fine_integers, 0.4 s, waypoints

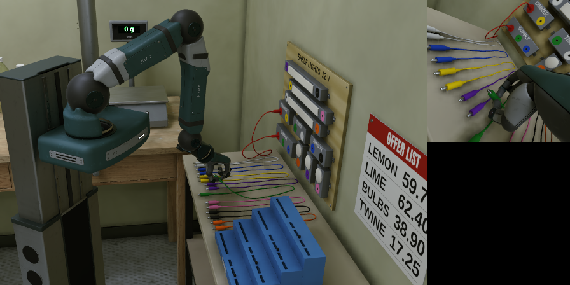R 295 381 35, 8 6 -100, 51 86 9, 1, tips 18 35 106, 19 56 109, 7 45 63. Base. Camera 879 -1002 854, -37 83 -41, 91 41 2
29510,38095,3516,8188,29671,1188,91,1777,3467,10608,1909,5622,10924,666,4494,6292,0,0,0

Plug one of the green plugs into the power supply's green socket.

29355,44381,3010,14579,30493,2572,0,1822,4209,10258,2051,4671,10372,667,4496,6283,-2,0,0
